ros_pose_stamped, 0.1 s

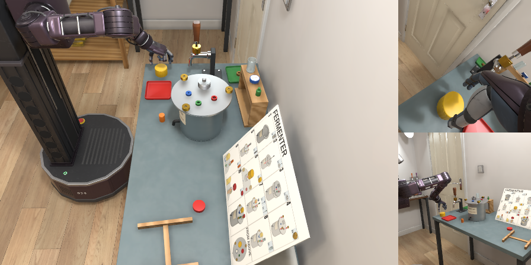R 460 22 817, 0 0 -100, 98 18 0, 69, tips 13 -1 105, 20 80 105, 5 80 105, -8 34 56, -18 33 50. Base. Camera 611 -1159 1722, 1 65 -76, 100 -1 1
pose: {position: {x: 0.4602, y: 0.0220, z: 0.8166}, orientation: {x: 0.641, y: 0.768, z: 0.002, w: 0.001}}
gripper: {position: 0.0688}
thumb: {thumb_x: 0.0127, thumb_y: -0.0013, thumb_z: 0.1047}
index: {index_x: 0.0196, index_y: 0.0799, index_z: 0.1054}
middle: {middle_x: 0.0050, middle_y: 0.0802, middle_z: 0.1050}
ring: {ring_x: -0.0082, ring_y: 0.0336, ring_z: 0.0560}
little: {little_x: -0.0180, little_y: 0.0327, little_z: 0.0499}
base: {forward: 0.0000, left: 0.0000, turn_left: 0.000}

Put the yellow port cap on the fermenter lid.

pose: {position: {x: 0.4601, y: 0.0217, z: 0.7932}, orientation: {x: 0.641, y: 0.768, z: 0.001, w: 0.001}}
gripper: {position: 0.0682}
thumb: {thumb_x: 0.0126, thumb_y: -0.0010, thumb_z: 0.1042}
middle: {middle_x: 0.0050, middle_y: 0.0800, middle_z: 0.1050}
ring: {ring_x: -0.0082, ring_y: 0.0344, ring_z: 0.0555}
little: {little_x: -0.0174, little_y: 0.0327, little_z: 0.0493}
base: {forward: 0.0001, left: -0.0002, turn_left: 0.000}
